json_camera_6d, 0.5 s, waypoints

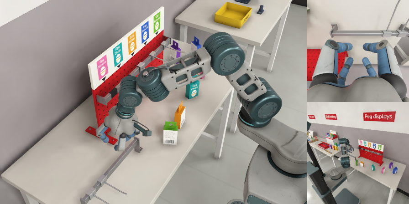R -131 128 1200, -25 60 76, -95 2 -32, 48, tips 0 -34 157, 33 0 157, 0 33 157, -34 0 158. Base. Camera 1073, 0 -74 -67
{"arm": {"position": [-0.131, 0.128, 1.200], "rotation": [0.207, 0.797, -0.567, -0.947, 0.017, -0.322], "gripper": 0.048, "thumb": [0.000, -0.034, 0.157], "index": [0.033, 0.000, 0.157], "middle": [0.000, 0.033, 0.157], "ring": [-0.034, 0.000, 0.158]}, "base": [0.000, 0.000, 0.000]}

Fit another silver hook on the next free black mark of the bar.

{"arm": {"position": [-0.178, 0.246, 1.165], "rotation": [0.210, 0.783, -0.585, -0.954, 0.033, -0.298], "gripper": 0.048, "thumb": [0.000, -0.034, 0.157], "index": [0.033, 0.000, 0.157], "middle": [0.000, 0.033, 0.157], "ring": [-0.034, 0.000, 0.157]}, "base": [0.000, 0.000, 0.000]}
